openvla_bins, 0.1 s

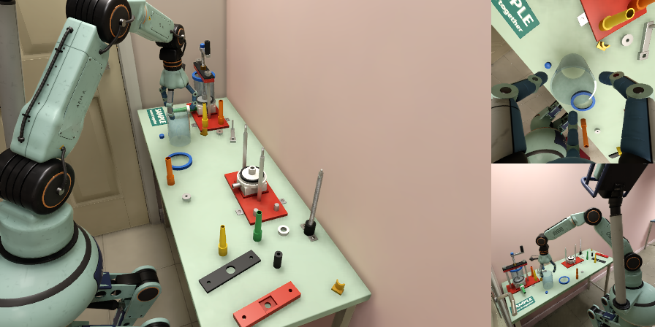R -239 -193 1242, -3 79 61, 78 40 -48, 89, tips 0 -52 147, 45 26 146, -46 26 147. Base. Camera 741, 3 -80 -60

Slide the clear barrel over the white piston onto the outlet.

128 131 131 127 129 127 160 128 128 128 128 128 128 128 128 128 128 128 128
